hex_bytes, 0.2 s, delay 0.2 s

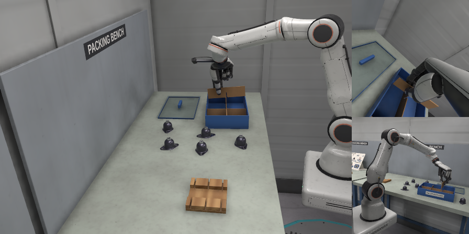R 181 541 1472, 9 99 5, 10 -6 99, 0, tips 21 57 176, 34 76 178, 9 75 178, -14 61 79, -31 60 72. Base. Camera 655, -2 42 91, 100 6 0

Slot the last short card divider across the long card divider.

81E7F583480582A7FFFFF800800800800800800800800800800800800800800800800800800
